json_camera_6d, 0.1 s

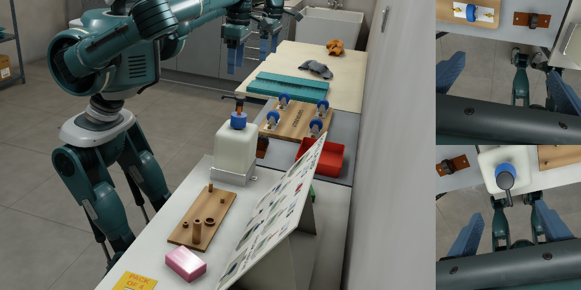R 50 -227 1210, -6 89 46, -32 42 -85, 70. L 173 -317 1455, -7 89 46, -40 40 -83, 110. Base. Camera 707, 7 -89 -46
{"right": {"position": [0.050, -0.227, 1.210], "rotation": [0.945, 0.195, -0.264, -0.323, 0.418, -0.849], "gripper": 0.070}, "left": {"position": [0.173, -0.317, 1.455], "rotation": [0.914, 0.239, -0.328, -0.400, 0.397, -0.826], "gripper": 0.110}, "base": [0.000, 0.000, 0.000]}

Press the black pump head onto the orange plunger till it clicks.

{"right": {"position": [0.050, -0.226, 1.211], "rotation": [0.945, 0.196, -0.263, -0.323, 0.417, -0.850], "gripper": 0.070}, "left": {"position": [0.173, -0.317, 1.456], "rotation": [0.914, 0.238, -0.328, -0.400, 0.397, -0.826], "gripper": 0.110}, "base": [0.000, 0.000, 0.000]}
